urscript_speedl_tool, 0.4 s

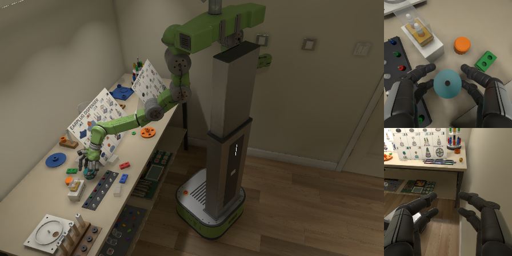R 316 990 1808, -84 54 11, 13 0 99, 40, tips 18 -28 147, 18 28 146, -18 28 146, -18 -28 147. L -593 1104 951, -39 83 -40, -71 0 70, 48, tips 18 32 146, 18 -32 147, -18 -34 147, -18 33 147. Base. Camera 1150, -1 64 77, 100 1 0

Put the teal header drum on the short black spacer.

speedl(in_tool([0.000, 0.000, 0.000, 0.00, 0.00, 0.00]), a=5) # right
rq_move(173) # right
set_thumb([0.000, 0.000, 0.000]) # right
set_index([0.000, 0.000, 0.000]) # right
set_middle([0.000, 0.000, 0.000]) # right
set_ring([0.000, 0.000, 0.000]) # right
speedl(in_tool([0.038, -0.071, -0.105, -0.09, 0.00, 0.13]), a=5) # left
rq_move(158) # left
set_thumb([0.000, 0.000, 0.000]) # left
set_index([0.000, 0.000, 0.000]) # left
set_middle([0.000, 0.003, 0.000]) # left
set_ring([0.000, -0.003, -0.001]) # left
set_base([0.000, 0.000, 0.000])
